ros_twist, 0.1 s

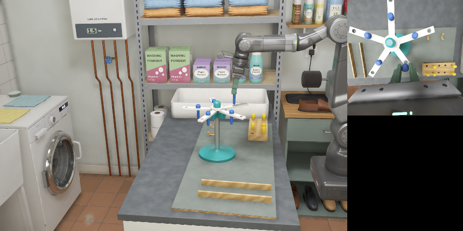R 533 -73 307, 17 -1 -98, -2 -100 0, 19. Base. Camera 544 1570 819, 15 -92 -36, -99 -14 -4

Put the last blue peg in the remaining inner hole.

twist: {linear: {x: 0.004, y: -0.011, z: -0.025}, angular: {x: 0.08, y: -0.03, z: 0.09}}
gripper: {position: 0.000}
cmd_vel: {linear: {x: 0.000, y: 0.000}, angular: {z: 0.00}}
